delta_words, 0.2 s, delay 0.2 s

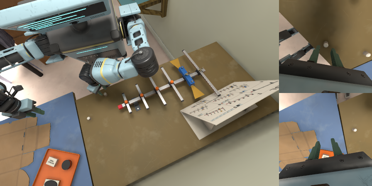R -586 586 171, 0 100 0, 96 0 29, 36. L -308 716 351, 0 100 0, -45 0 -89, 36. Base. Camera 779, -8 91 41, 100 9 0

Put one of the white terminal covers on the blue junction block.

R right 0 L down 37 near 1 B500500500
